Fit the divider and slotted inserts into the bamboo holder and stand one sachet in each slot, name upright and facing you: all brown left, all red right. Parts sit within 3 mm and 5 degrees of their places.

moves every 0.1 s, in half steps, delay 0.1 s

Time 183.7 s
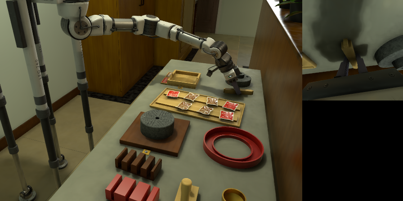C528 R608633517552585492515500599019e501565567

hold
R500474500
R498446501502502500500
R485420509504504501500e491448520
R469412517506506501500e477440535
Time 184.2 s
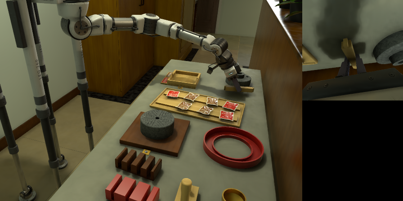C528 R607625517552585492516499599019e501559569

R444422533506506501500e462442554
R425444543506506501500
R411470552506508500500
R406490555506508500500
R403500556506508501500e423478569
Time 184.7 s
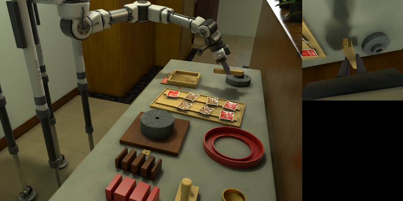C528 R587610529552585494523493597019e486549587

R403500556506506501500
R403502556506506501500
R403502556506508501500
R403504556506508500500e405482548
R406510555506508500500
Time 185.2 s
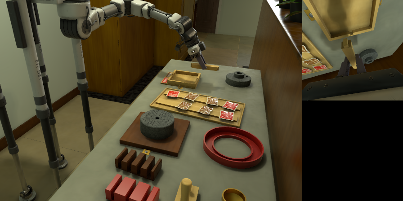C528 R564610542551586495528488595019e463544602

R418534547506508500500
R437556538506506501500
R464562522504504501500
R485552509502502500500
R498530501
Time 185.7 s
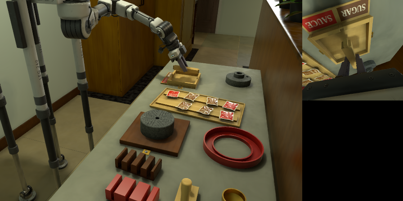C528 R548621551551586497534484593019e449548608

hold
hold
hold
hold
R498504500502500500500
R497508497
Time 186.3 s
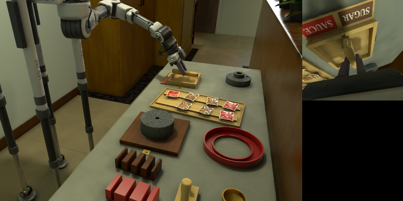C528 R548623552551586497534483593019e450549608

R499508498
R500506500
R502504499
R505502497500500498500
R504502499499500496500
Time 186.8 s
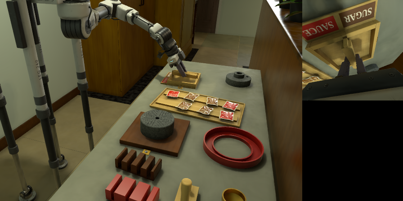C528 R548625551551586498534482593019e451550608

R500502500498500493500
R500502498498500493500
R500504498
R499504496498500501500
R499504496495500503500
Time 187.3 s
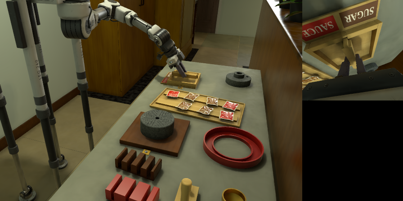C528 R548626551554584496533483593019e449553609

R499504498488500505500
R500506500482500508500
R500510502480500507500
R500512502482500506500
R500514502489500503500
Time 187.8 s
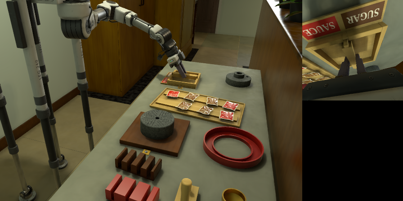C528 R548628551549585483534499594019e446555609

R500514502
R500512502
R500508500
hold
hold
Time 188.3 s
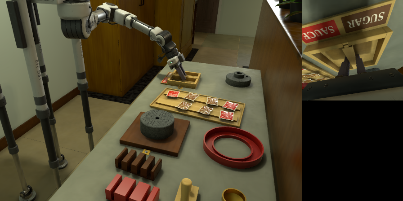C528 R548630551549585483534500594019e446557609

hold
R500500500500500500517
hold
R500498500
hold
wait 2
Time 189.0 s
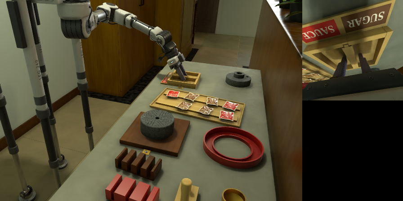C528 R548630551549585483534500594036e446556609

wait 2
R500474500
R499446498e496460499
R497418489e497446497
R492406475500500500540e497444495
R484414449500502500540e506446491
